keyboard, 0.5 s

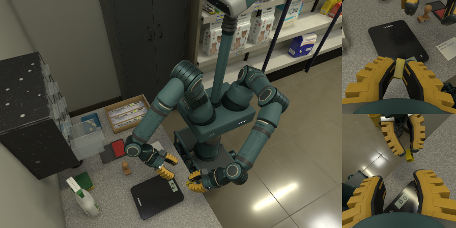R 1 870 458, 78 60 -19, -24 0 -97, 42. L 85 909 414, -81 58 8, 10 0 99, 12. Camera 1990, 0 75 66, 100 0 0

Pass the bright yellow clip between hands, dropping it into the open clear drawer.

R> d20 f16 x2 L> r16 w29 e7 x3
